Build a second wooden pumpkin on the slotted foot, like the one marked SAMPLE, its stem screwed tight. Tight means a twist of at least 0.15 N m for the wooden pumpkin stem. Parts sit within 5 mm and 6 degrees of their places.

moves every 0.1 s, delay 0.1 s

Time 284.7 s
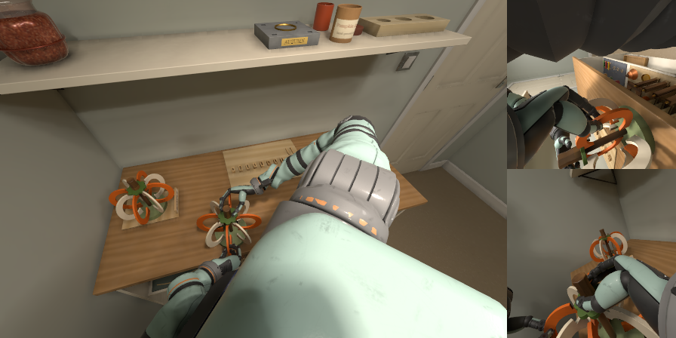C549 R479642329459534415410500543029t513518604i517560605m504560605e564574347 L481656301485568572402498481001t511471605i517457605m501457605e434618201 E443549

Rt500504500i500494500m499500500
Rt500504500i500499500m500501500
Rt500504499i500496499m500497499
Rt501516496i500488496m500493498
Rt502522493i499483494m500491497
hold
R500500499m501491497
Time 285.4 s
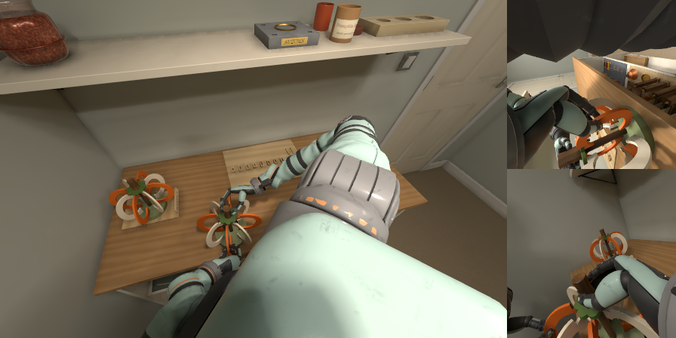C549 R479642329459534415410500543020t513522604i517555605m503556605e564574347 L481656301484568572402498481001t511471605i517457605m501457605e434618201 E443549

Rt502522493
R500500499500501500500t502523492i500483494
R500500499500503500500t502526490i500481493m500490497
R501500498500506500500t502529488i500480492m500489496
R501500498500507500500t502530487i499479491
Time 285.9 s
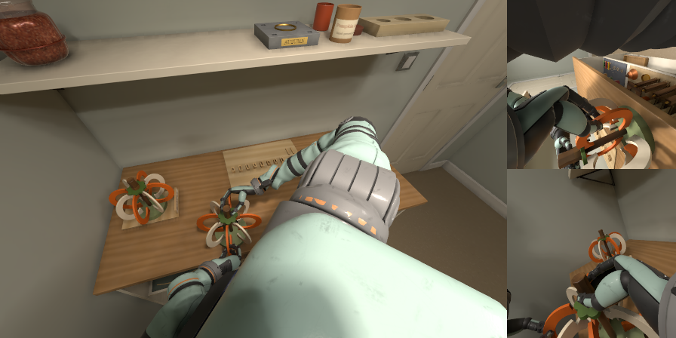C549 R479642329457534417411500546020t514522604i518554605m504555605e565575347 L481656301484568572402498481001t511471605i517456605m501457605e434618201 E443549

R500500498500506500500
R500499498500505500500m500488495
hold
R500499499500502500500
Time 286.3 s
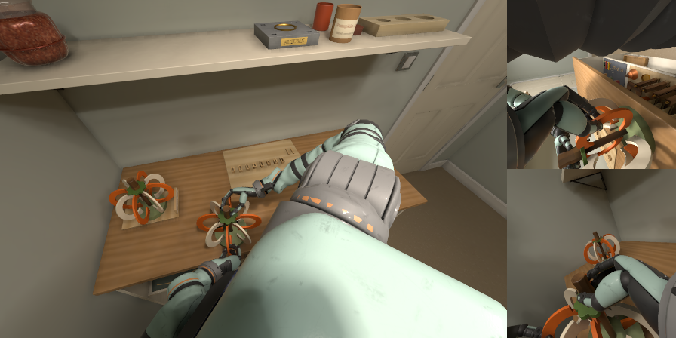C549 R479642329450534420415500553019t514523604i521554605m504556606e568575344 L481656301484568572402498481001t511471605i517457605m501457605e434618201 E443549

R500499499500503500500
hold
R500499499501502500500t502527489i496481492m500489495
R500500499501502500500t503529487i496479491m500488495
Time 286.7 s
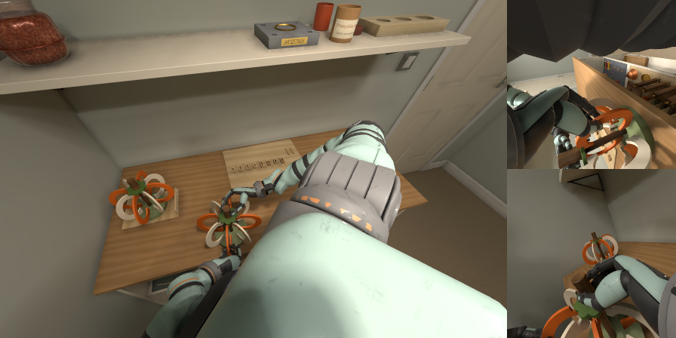C549 R479642329448534421417500555019t514523604i521554605m504556606e569575344 L481656301484568572402498481001t511471605i517457605m501457605e434618201 E443549

R500500499500503501500
R500500499
R500500499500502500500
R500500499500503499500
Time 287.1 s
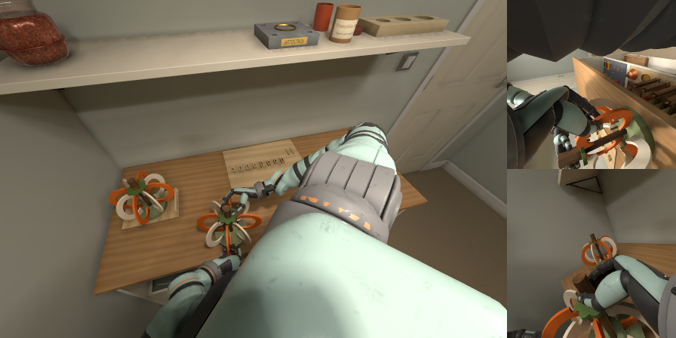C549 R479642329446534423418499557020t513523604i516554605m503556606e570576343 L481656301484568572402498481001t511471605i517457605m501457605e434618201 E443549

hold
R500501499500502500500
R500501499500503500500
hold
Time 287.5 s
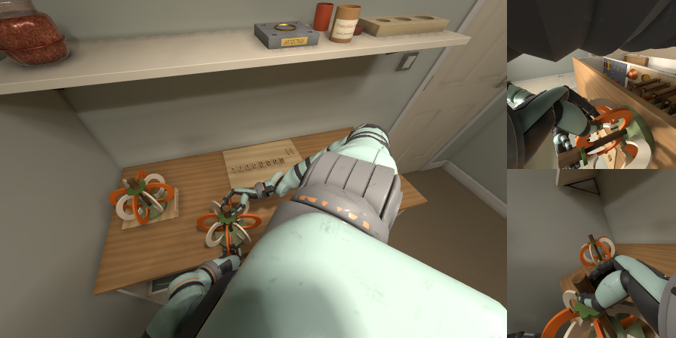C549 R479642329443534425420499560020t513523604i516554605m503556606e571576342 L481656301484568572402498481001t511471605i517457605m501457605e434618201 E443549

R500500499500502499500
hold
hold
R500501499500502500500
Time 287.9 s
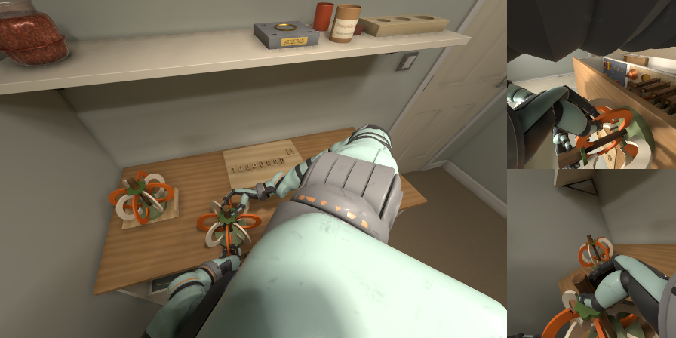C549 R479642329442534426421500561020t513523604i516554605m503556606e572577341 L481656301484568572402498481001t511471605i517457605m501457605e434618201 E443549

hold
R500500499500502500500
R500500499500503499500
hold
